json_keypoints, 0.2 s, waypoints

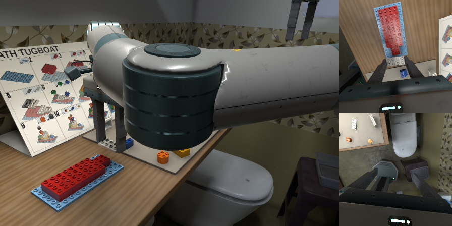R 407 -167 322, 0 0 -100, 0 -100 0, 128. L 541 537 63, 0 -1 -100, 98 19 -1, 63. Camera 32 829 385, 66 -65 -38, -68 -73 5
{"right": {"points": [406.9, -166.8, 442.3, 406.6, -92.9, 322.3, 406.6, -240.9, 322.4]}, "left": {"points": [541.6, 537.4, 182.8, 581.7, 544.6, 62.5, 500.5, 528.7, 63.0]}}

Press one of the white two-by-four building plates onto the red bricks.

{"right": {"points": [406.7, -167.5, 442.2, 406.6, -93.6, 322.2, 406.5, -241.6, 322.3]}, "left": {"points": [530.9, 598.0, 183.8, 566.0, 605.0, 63.7, 495.1, 590.4, 63.9]}}
